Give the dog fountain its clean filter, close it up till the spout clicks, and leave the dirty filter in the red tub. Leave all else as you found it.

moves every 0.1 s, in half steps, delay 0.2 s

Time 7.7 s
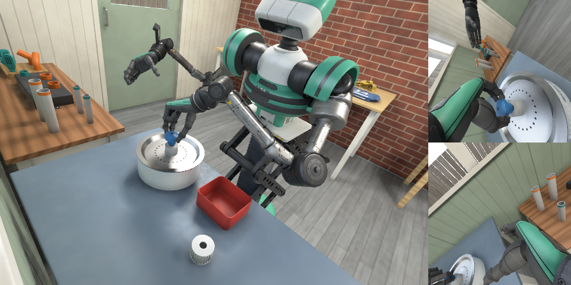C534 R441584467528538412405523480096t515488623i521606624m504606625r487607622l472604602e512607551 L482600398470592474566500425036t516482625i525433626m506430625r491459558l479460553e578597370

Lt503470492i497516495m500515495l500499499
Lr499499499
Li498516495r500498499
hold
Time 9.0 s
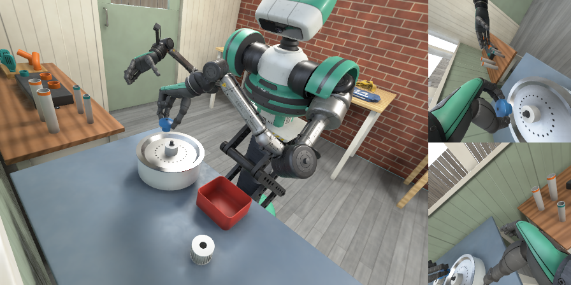C534 R441584467528538412405523480096t515488623i521606624m504606625r487607622l472604602e512607551 L476591400472592473569500428037t515483625i524433626m506430625r490457555l478458551e567592373

L414520539498486502500t501477495i499511497e447466536
L418538539500488502500m500510497e452488550
L428560536500488502500e465500547
L441574529499486504500e476494530
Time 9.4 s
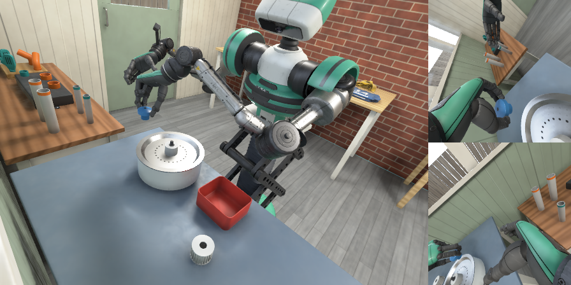C534 R441584467528538412405523480096t515488623i521606624m504606625r487607622l472604602e512607551 L455590411475592469577499436037t515484624i524433625m506430625r490457555l478458551e553580378

L456586522499486504500e487488513
R502498500 L469594515498488502500e491486506
L480596511500488502500e493486504
L489590505500488502500e495488503
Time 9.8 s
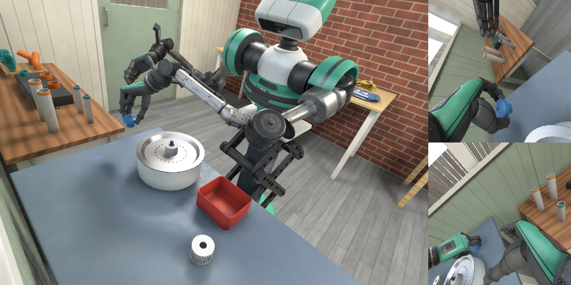C534 R441584467528538412405523480096t515488623i521606624m504606625r487607622l472604602e512607551 L442605417478591466583499444037t515483624i524433625m506430625r490457555l478458551e547578386

L496572501500492502500e496492501
L500552500500494502500e496496501
L500536500e498502502
L500524500t502484498i498508499m500507498
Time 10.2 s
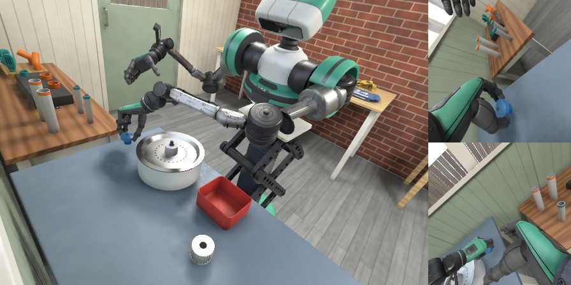C534 R441583467528538412405523480096t515488623i521606624m504606625r487607622l472604602e512607551 L439622419480591464587499451037t515483624i524433625m506430625r490457555l478458551e545575387

hold
Li498508498
hold
L500500500
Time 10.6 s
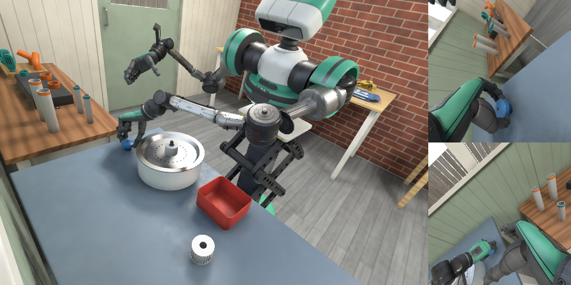C534 R441584467528538412405523480096t515488623i521606624m504606625r487607622l472604602e512607551 L439629419480591464588500453037t515484624i524433626m506430625r490457555l478458551e545576388

Lt501488498i499506498m500505498
Lt500496500i500502500m500502500
L500502500t500501500i500499500m500499500
Lt500501500i500499500m500499500
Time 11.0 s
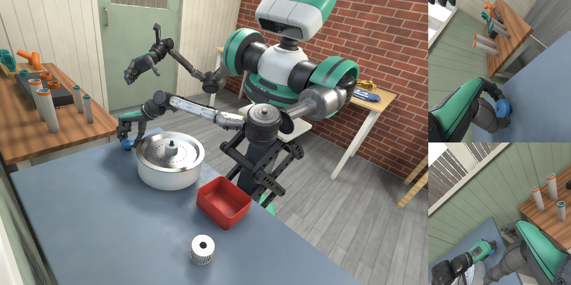C534 R441584467528538412405523480096t515488623i521606624m504606625r487607622l472604602e512607551 L439629419480591464588500452038t515484625i523433626m506430625r490457555l478458551e545576388

Lt500501500i500498500m500498500
L502500500t500502500i500497500m500498500
Lt500505500i500493500m500493500r500501501l500501501
Lt500509500i500485500m500489500r500501502
Lt500510500i500484500m500487500r500502506l500502505
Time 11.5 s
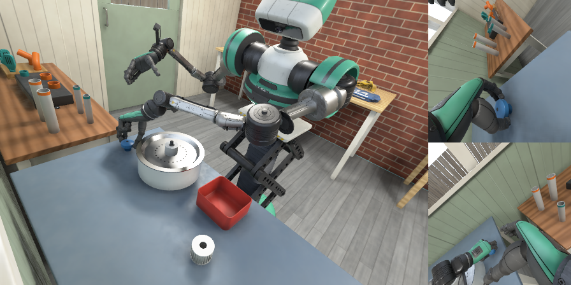C534 R441584467528538412405523480096t515488623i521606624m504606625r487607622l472604602e512607551 L439630419480591464588500452042t515486625i524430626m506428626r490457555l478458551e545576388

Lt500505500r500501504l500501504
Lt500500499r500501506l501502504
L500498500t500501500i500496500m500496500r500501505l501501504
L500486500
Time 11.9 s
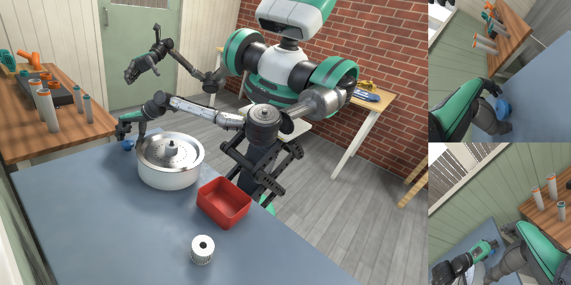C534 R441584467528538412405523480096t515488623i521606624m504606625r487607622l472604602e512607551 L439630419480591464588500452067t515496625i524413626m506414626r490459560l478460555e545576388

L500470500
L502444500500504500500r500500501e497464484
L504422499500506498500e497444478
L507404496500508498500l500500501e501442477
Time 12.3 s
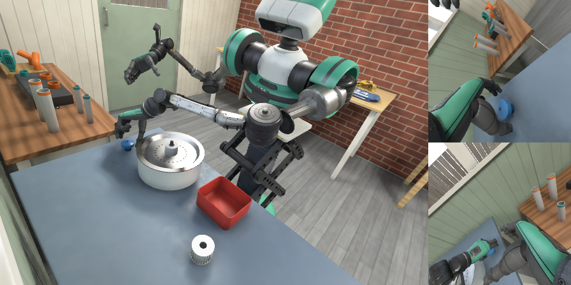C534 R441584467528538412405523480096t515488623i521606624m504606625r487607622l472604602e512607551 L439627419480591464588500452072t515497625i524409626m506410626r490460565l479461559e545575387

L511394495500510500500e507450476
L519390492500510500500e510452473
L524394489500510500500e514454472
L531396485500510500500
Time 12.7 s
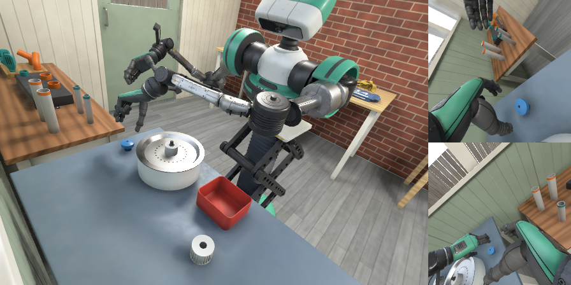C534 R441583467528538412405523480096t515488623i521606624m504606625r487607622l472604602e512607551 L440607418478591465585500447072t515497625i524409626m506410626r490460566l479461560e545563382

L541398481500510500500
L554408474500510498500
L566418467500510498500
L579442460500510500500
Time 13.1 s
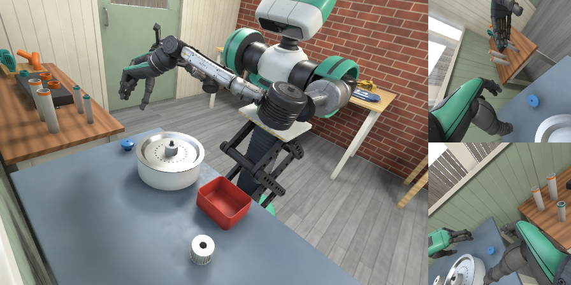C534 R441584467528538412405523480096t515488623i521606624m504606625r487607622l472604602e512607551 L447584415474591467580501440072t515497625i524409626m506410626r490460566l479461560e549554375

L591468455500510500500
L592506455500512498500
L587542458500512498500
L570574466502510498500
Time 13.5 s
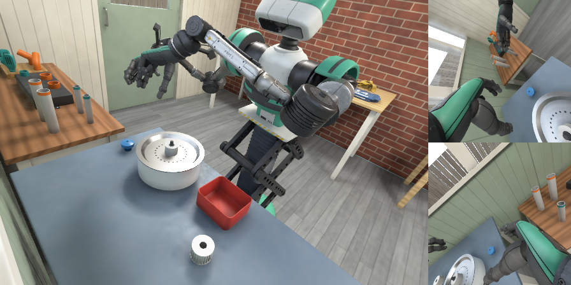C534 R441584467528538412405523480096t515488623i521606624m504606625r487607622l472604602e512607551 L464570407471590468575501434072t515497625i524409626m506410626r490460566l479461560e562551363

L554592474502510498500
L535598482500510498500
L518590490500508500500
L507566496500506500500
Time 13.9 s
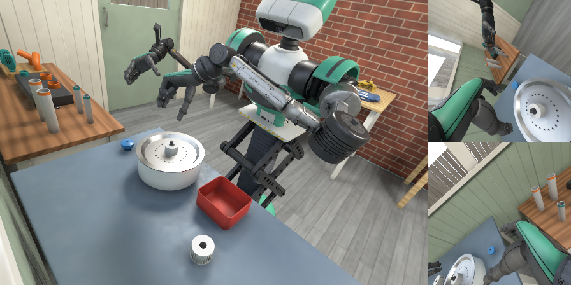C534 R441583467528538412405523480096t515488623i521606624m504606625r487607622l472604602e512607551 L478581400469590471570501429072t515497625i524409626m506410626r490460566l479461560e579561354

L504540499
L502518502
hold
L500500500
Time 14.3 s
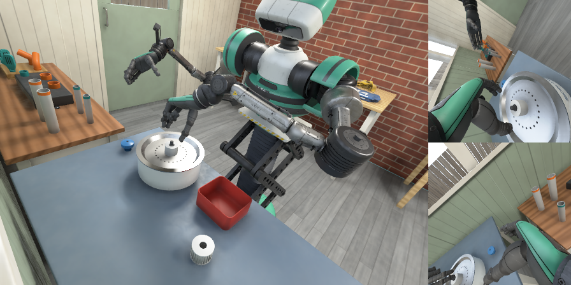C534 R441584467528538412405523480096t515488623i521606624m504606625r487607622l472604602e512607551 L482598398467590472566500425072t515497625i524409626m506410626r490460566l479461560e584568353

hold
L500502500t500499500m500503500
L500508498t500496500i500502500m500505500
L500514498
L500524498m500505500
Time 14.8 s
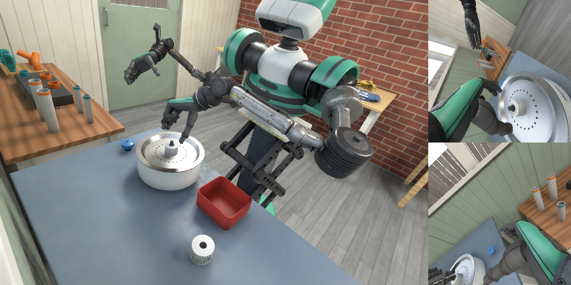C534 R441584467528538412405523480096t515488623i521606624m504606625r487607622l472604602e512607551 L482599398468590472566500425072t515497625i524409626m506411626r490460566l479461560e584568353

L500532498t500497500i500502500m500505500
L500536498t500497500m500505500
L500536500t500497500i500502500m500506500
L500530500t500497500i500502500m500506500
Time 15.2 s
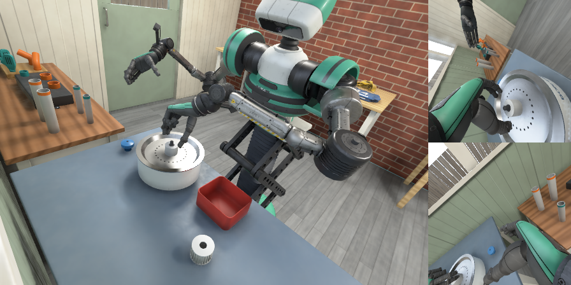C534 R441584467528538412405523480096t515488623i521606624m504606625r487607622l472604602e512607551 L482605397468590472566500425064t515493625i524411626m506417626r490460566l479461560e585571354

L500520500500502500500t500497500i500503500m500506500
L500508500t500496500m500506500
Lt500496500i500503500m500506500
Lt500496500i500503500m500506500
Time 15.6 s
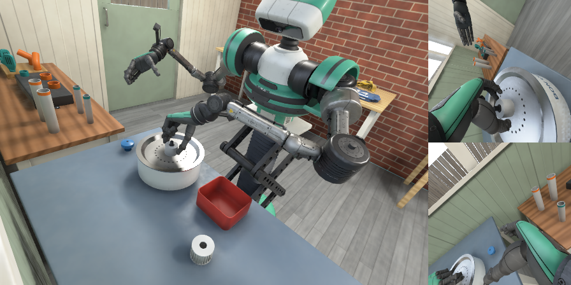C534 R441584467528538412405523480096t515488623i521606624m504606625r487607622l472604602e512607551 L482611397468590472566500425056t515490625i524414626m506424626r490460566l479461560e586574354

Lt500496500i500503500m500506500
Lt500496499i500503499m500501499
Lt500500499i500504499
Lt500501500i500505500
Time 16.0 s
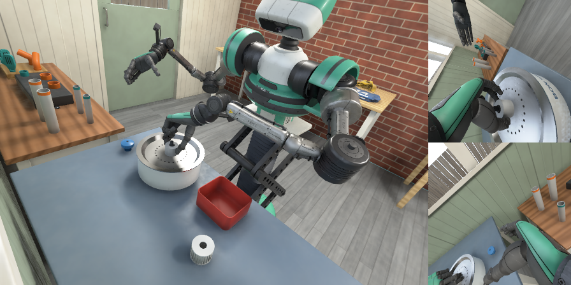C534 R441584467528538412405523480096t515488623i521606624m504606625r487607622l472604602e512607551 L482612397468590472565500424047t515485625i523417626m506430626r490460566l479461560e586574354

Li500505500
Li500505500
Li500505500
Li500505500
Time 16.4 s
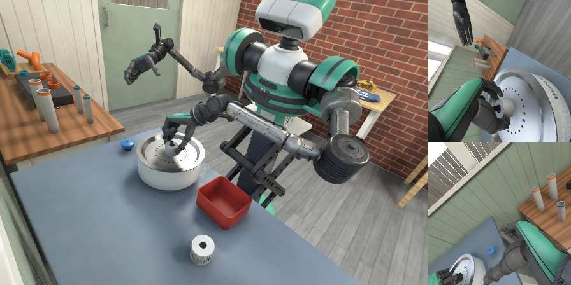C534 R441584467528538412405523480096t515488623i521606624m504606625r487607622l472604602e512607551 L482612397468590472565500424044t515486624i523424625m506430625r490460566l479461560e586574354

Li500505500
Li500505500
Li500505500
Li500505500
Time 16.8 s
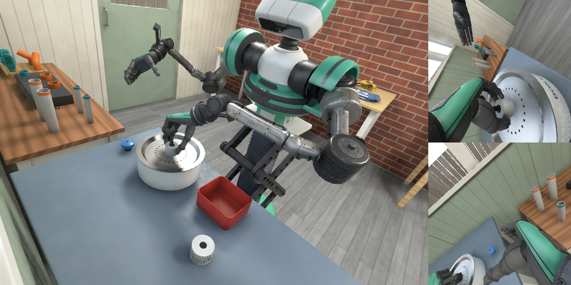C534 R441584467528538412405523480096t515488623i521606624m504606625r487607622l472604602e512607551 L482611397468590472565500424041t515486625i523430625m506430625r490460566l479461560e586574354

Lt500497500i500501500
Lt501486498i499505498m500505498r500500498l500499498
Lt501483497i499506498m500507498r500500497l501500497
Li499507498l501499497
Lt500483497i499509498m499508498r500500497l501499497
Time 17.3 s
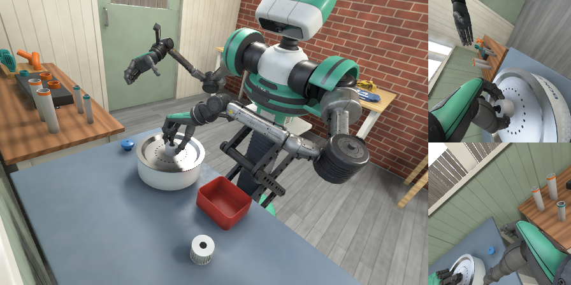C534 R441584467528538412405523480096t515488623i521606624m504606625r487607622l472604602e512607551 L482611397468590472565500424037t515484625i524433625m506431625r490460565l478461559e586574354

Lt501480496i499510497m499509497r500500497
Lt501479496i499511497m500510497l500500498
Lt501476495i499513497m500512497r500500497l500500498
L500498500t501475494m500512496l500500498
L500488500m500513495r500499497l500499498
L500474500t501474494i497512496l500499498
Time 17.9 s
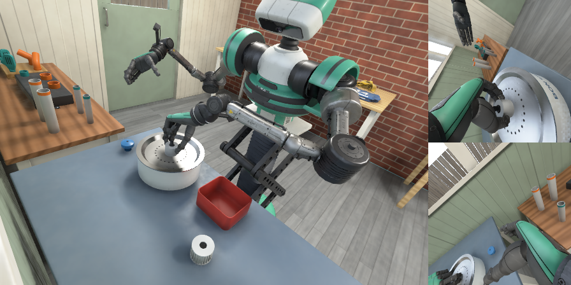C534 R441584467528538412405523480096t515488623i521606624m504606625r487607622l472604602e512607551 L482611397468590472565500424034t515482624i524434625m506432625r490460560l479460554e586574354

L500454500t502472493i497513496m499514495
L502442500t502469491i497514495m499515494r499499499l500499499e494470493
L502440500t502468491i498515495m499516494r499499499l500499499
L501442494500498500500
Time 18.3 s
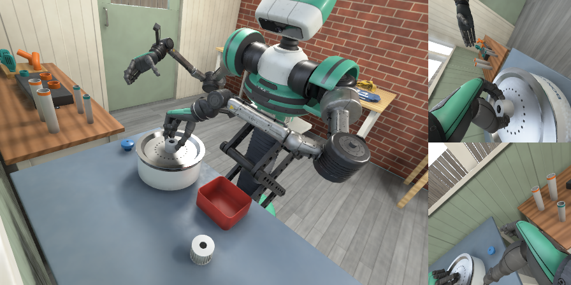C534 R441584467528538412405523480096t515488623i521606624m504606625r487607622l472604602e512607551 L481606397468590472565500424033t515482624i524435625m506432625r491459557l479459552e585572354

L494444475500494500500m500516493r500499499
L491444451500492500500
L486448427500490500500
L482454410500488500500
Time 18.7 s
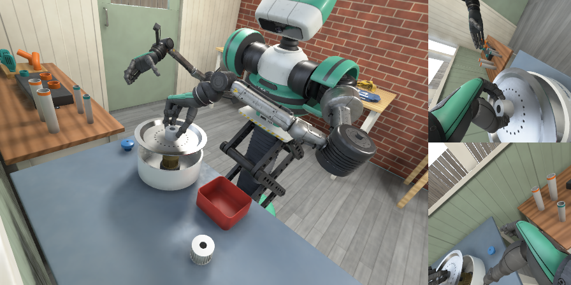C534 R441584467528538412405523480096t515488623i521606624m504606625r487607622l472604602e512607551 L481595396468590472566500425033t515482624i525436625m506432625r490458556l478458551e584566353

L482464400500488500500
L481474396500488500500
L479492396500488500500
L479510398498488500500e494494501
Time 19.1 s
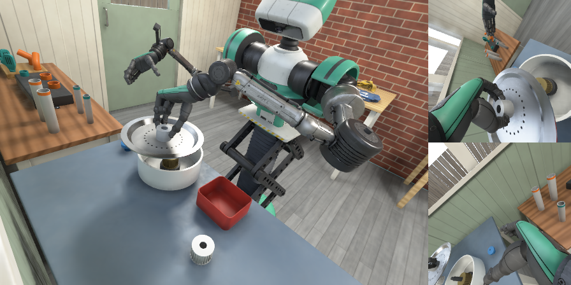C534 R441584467528538412405523480096t515488623i521606624m504606625r487607622l472604602e512607551 L478585379470591470572501431033t515482624i525436625m507432625r490457556l478458551e585562352

L480532402498488500500
L484548409498488500500t504468490
L486572425500488500500
L487586441500488500500
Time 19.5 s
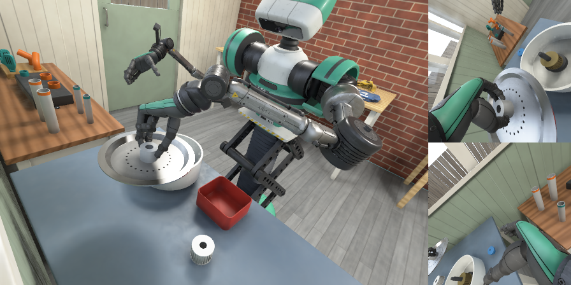C534 R441583467528538412405523480096t515488623i521606624m504606625r487607622l472604602e512607551 L473586353474591467579500438033t515482624i525436625m507432625r490457556l478458551e583561352

L491596457498488500500
L494600471498488500500
L497602484498488502500e500534508
L498596490498490502500e500530508
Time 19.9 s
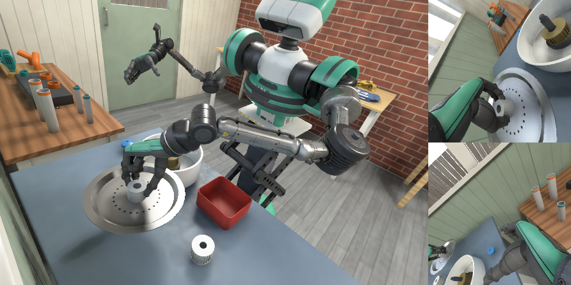C534 R441584467528538412405523480096t515488623i521606624m504606625r487607622l472604602e512607551 L470604339477591465584500446032t516481624i525436625m507432625r490457556l478458551e581568354

L499576496498492500500
L498556502500494500500
L499536504
L500522502
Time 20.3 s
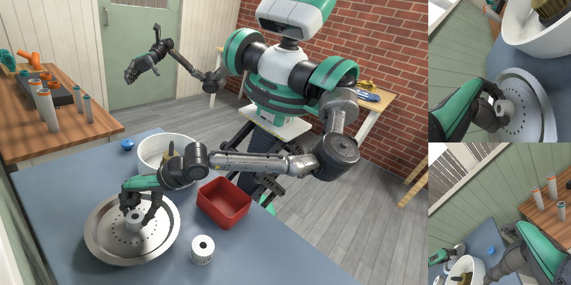C534 R441584467528538412405523480096t515488623i521606624m504606625r487607622l472604602e512607551 L470625336480591463588500452032t516481624i525436625m507432625r490457556l478458551e581575356

L502510502
hold
L502508500
hold
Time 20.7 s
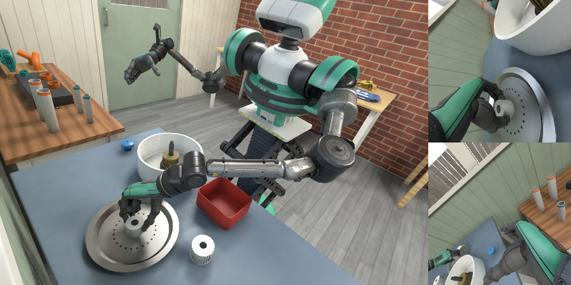C534 R441583467528538412405523480096t515488623i521606624m504606625r487607622l472604602e512607551 L469630336480590462589501454032t516481624i525436625m507432625r490457556l478458551e581577357

Lt502476494i497510497m499513495
L502506500t501492499i499503499m500504499
L502504500t500501500i500499500m500499500
Li501499500
Lt501501500i501498500m500498500
Lt501501500i500497500m500498500
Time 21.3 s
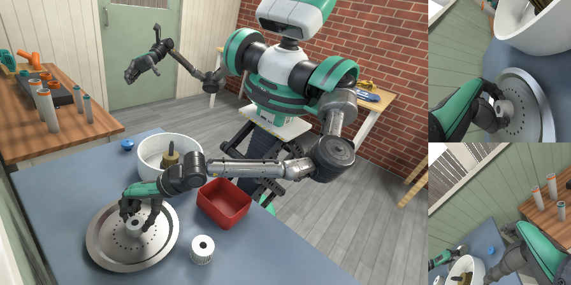C534 R441584467528538412405523480096t515488623i521606624m504606625r487607622l472604602e512607551 L469630336480590462589500454035t515483624i524436625m506431625r490457556l478458551e581577357

L500498500t500504500i500493500m500494500r500501501l500501501
Lt500508500i499486500m500489500r500503503
Lt499511500i499482500m500485500r500502506l501502505
Lt500508500i499486500l500501503
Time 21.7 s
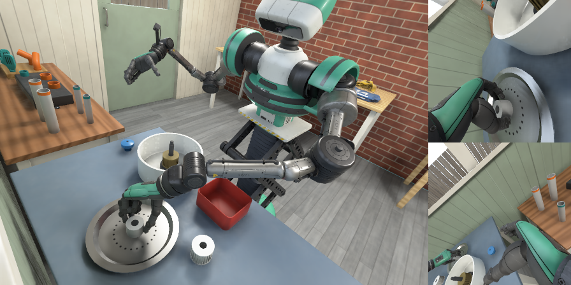C534 R441584467528538412405523480096t515488623i521606624m504606625r487607622l472604602e512607551 L470630336480591462589500454043t516486624i525430625m506426626r490458557l478459551e581577357

Lt500503500r500500503l501501506
Lr500500502
L500494500t500502500i500496500m500496500r500500502l501501504
L502484500t500508500i500490500m500491500r500500502
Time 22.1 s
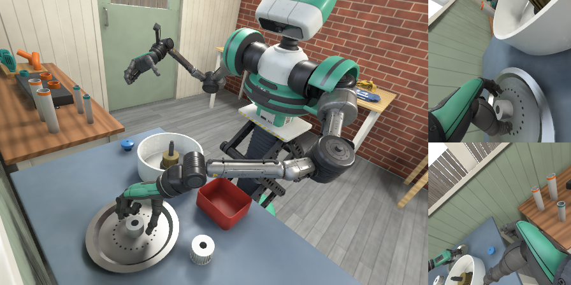C534 R441584467528538412405523480096t515488623i521606624m504606625r487607622l472604602e512607551 L469630336480591462589500454066t515495624i524413625m506413625r490460562l479460557e581577357

L503466503502500500500t500510500i500489500m500490500r500500502
L502450510505502497500r500500502
L504438528509502494500
L510436553511504494500
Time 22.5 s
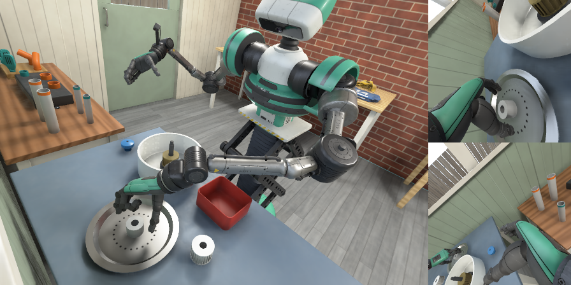C534 R441584467528538412405523480096t515488623i521606624m504606625r487607622l472604602e512607551 L470626337480591463589500453082t515502624i524404625m506405626r490460564l479461560e581576356

L514442573514504491500m500499500
L516448580516504490500e502476491
L515454585516504490500
L515460587516504490500
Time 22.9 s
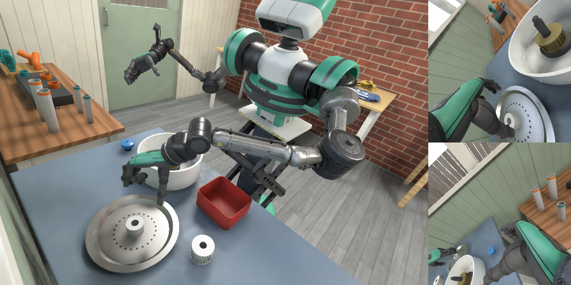C534 R441584467528538412405523480096t515488623i521606624m504606625r487607622l472604602e512607551 L472612350485595472587500451088t515505624i524402625m506402626r490460566l479461560e582572355

L516464589516504490500
L516470593516504490500
L516472593516504490500
L516474593516504490500
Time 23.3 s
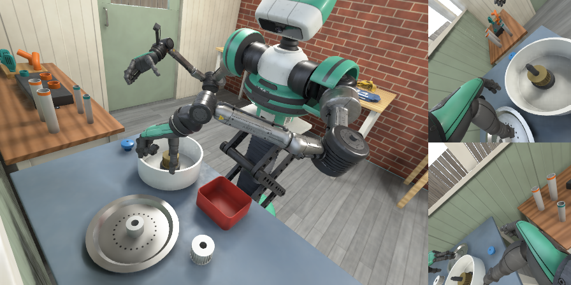C534 R441584467528538412405523480096t515488623i521606624m504606625r487607622l472604602e512607551 L476604369491598484586500448088t515505624i524401625m506402626r490460566l479461560e582568354

L515482587514504491500
L513490579513504493500e487496505
L511498561511504494500
L508504537507502496500
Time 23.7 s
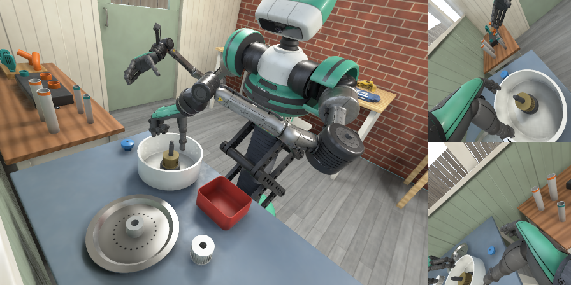C534 R441584467528538412405523480096t515488623i521606624m504606625r487607622l472604602e512607551 L480599389497600495584500446088t515505624i524401625m506402626r490460566l479461560e579568355

L504508520
L501504506502500500500
hold
hold
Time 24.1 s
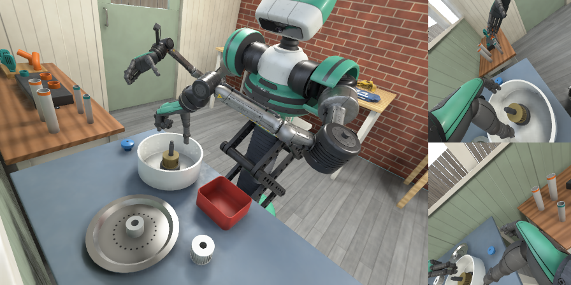C534 R441584467528538412405523480096t515488623i521606624m504606625r487607622l472604602e512607551 L481600397499600499583500445088t515505624i524401625m506402626r490460566l479461560e578568356

L498508500t500497500i500503500m500502500
L498520500t500495500i500506500m500504500
L498534500t500495500m500504500
L498544498t500495500i500505500m500505500
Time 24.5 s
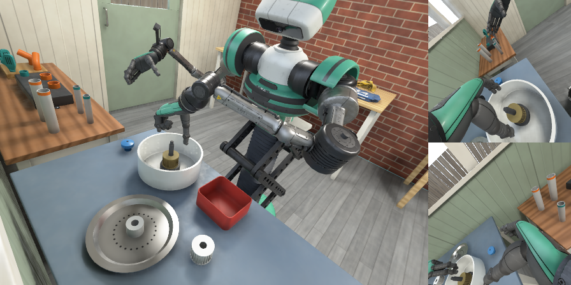C534 R441584467528538412405523480096t515488623i521606624m504606625r487607622l472604602e512607551 L481601397500600500583500445085t515503624i524404625m506403626r490460566l479461560e578569356

L500548498t500495500i500506500m500505500
L500550500t500495500i500506500m500505500
L500548500t500495500i500506500m500505500
L500546502t500495500i500506500m500505500
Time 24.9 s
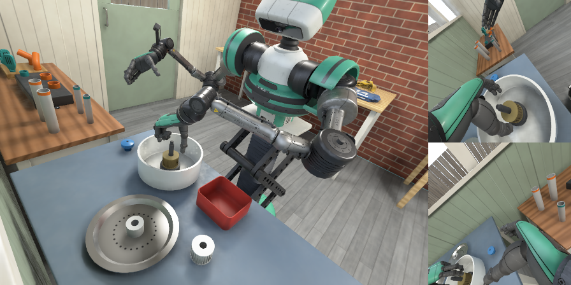C534 R441584467528538412405523480096t515488623i521606624m504606625r487607622l472604602e512607551 L481610397500600500583500445074t515498624i524410625m506408626r490460566l479461560e578573356

L500538502t500495500i500505500m500505500
L500526500t500495500i500505500m500505500
L500512500t500496500i500505500m500505500
Lt500496500i500505500m500505500
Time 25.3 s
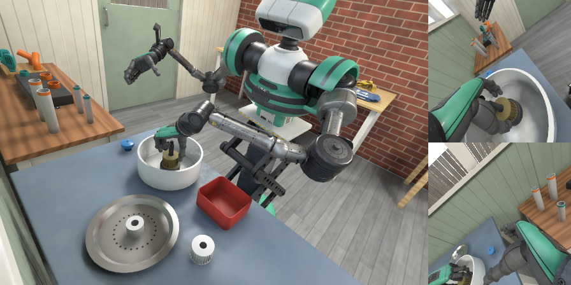C534 R441584467528538412405523480096t515488623i521606624m504606625r487607622l472604602e512607551 L481620397500600500583500445059t515491624i524418625m506415626r490460566l479461560e579577357

Lt500496500i500505500m500505500
Lt500501500i500505500m500505500
Lt500501500i500505500m500505500
Li500505500m500506500
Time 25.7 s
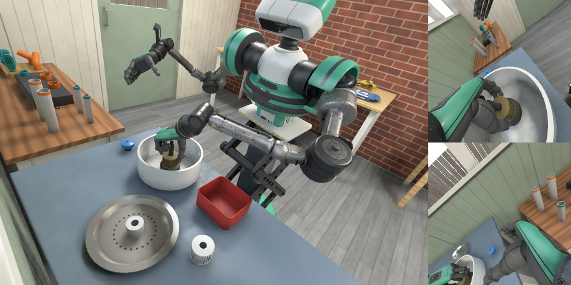C534 R441584467528538412405523480096t515488623i521606624m504606625r487607622l472604602e512607551 L481621397500600500583500445050t515488624i524424625m506421626r490460566l479461560e579578358

Li500499500m500506500
Lt500497500i499500500m500501500
Lt500491500i499503500m500502499r500500499l500500499
Lt500486499i499506499m500504498r500500497l500500497
Lt500485499i500507499m500507498l501500497
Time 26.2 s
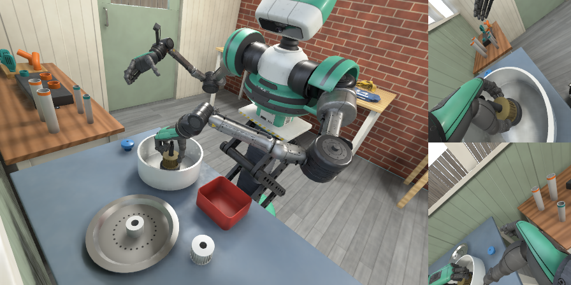C534 R441584467528538412405523480096t515488623i521606624m504606625r487607622l472604602e512607551 L481621397500600500583500445048t515489624i523427626m506425626r490460566l479461560e579578358

Lm500507498r500500497
L500498500t501485499i500508499m500508498r500500497l501499497
L500488500t501485498
L500474500r500500497l500500498e499484494
L502456500r500499497l500500498e496476493
